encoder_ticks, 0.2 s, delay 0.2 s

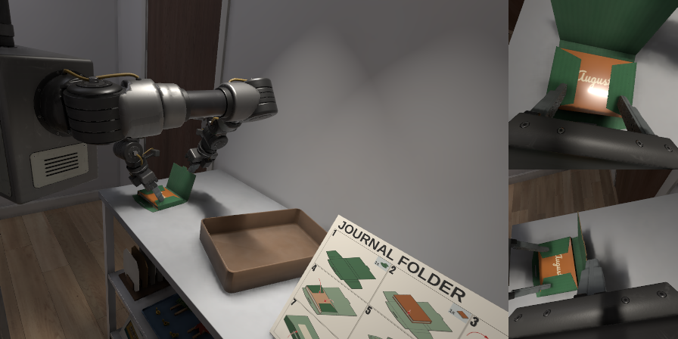R joints 98 31 -123 95 -26 9 -94, 597 -120 114, 18 54 -82, 95 -32 0, 0. L joints 82 -3 -109 103 -69 -40 -8, 475 -43 32, 44 -17 -88, -36 -93 0, 88. Torso joints 739. Base. Camera -329 -741 561, 87 34 -35, 41 -90 14
3167,2401,653,3128,1747,2147,979,0,2984,2015,804,3214,1258,1597,1958,88,739,0,0,2048

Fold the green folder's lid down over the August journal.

3169,2423,663,3251,1737,2052,1019,0,2978,2012,802,3201,1268,1600,1945,101,738,0,0,2048
